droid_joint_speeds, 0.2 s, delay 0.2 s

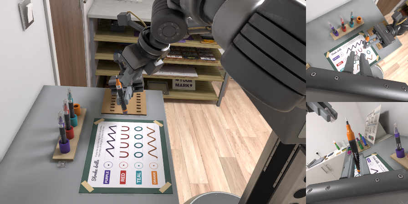R joints 67 43 -91 103 4 21 -99, 546 -39 1022, 17 99 -2, 96 -17 -22, 14. L joints 117 23 -91 110 -67 7 135, 534 42 1148, 33 -37 -87, -75 -66 0, 14. Torso joints 728. Base. Camera 573 623 1481, -15 -81 -57, -99 12 9

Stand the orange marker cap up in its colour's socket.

[0.02, 0.00, -0.01, 0.00, -0.01, -0.01, -0.06, 1.00, -0.02, -0.35, -0.03, -0.37, 0.03, 0.00, -0.02, 1.00, 0.002, 0.000, 0.000, 0.00]
